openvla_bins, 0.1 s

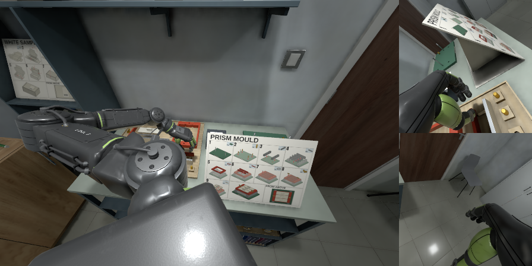R 438 368 -70, 0 73 69, 91 -29 30, 96, tips 15 -12 123, 21 106 124, 4 106 125, -13 107 122, -28 104 102. L -64 80 665, 8 72 69, -100 4 7, 22, tips 15 -28 124, 24 -65 125, 6 -65 126, -10 -40 66, -21 -39 60. Base. Head 66 43. Camera 1432, 0 -73 -68

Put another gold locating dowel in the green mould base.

128 128 128 128 128 128 255 128 128 128 128 128 128 128 128 128 128 128 128 128 128 128 124 133 126 127 139 138 60 128 128 128 128 128 128 128 128 128 128 128 128 128 128 128 128 128 128 128 128
